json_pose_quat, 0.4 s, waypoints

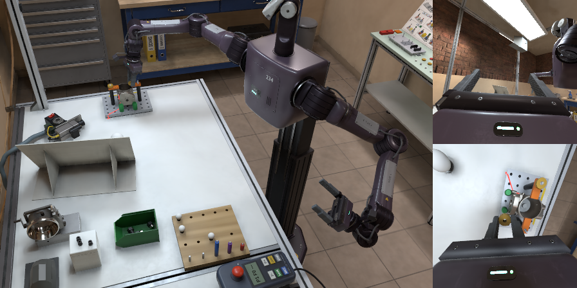R 383 -675 194, 15 -9 -99, -2 -100 8, 25. L 250 443 319, 45 -69 57, -84 -55 0, 110. Base. Camera 1052 953 1282, -45 -61 -65, -82 57 3
{"right": {"position": [0.383, -0.675, 0.194], "rotation": [0.043, 0.996, -0.008, 0.074], "gripper": 0.025}, "left": {"position": [0.250, 0.443, 0.319], "rotation": [0.422, 0.409, -0.221, 0.778], "gripper": 0.110}, "base": [0.000, 0.000, 0.000]}

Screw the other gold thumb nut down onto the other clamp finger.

{"right": {"position": [0.325, -0.738, 0.180], "rotation": [0.041, 0.994, 0.100, 0.026], "gripper": 0.015}}
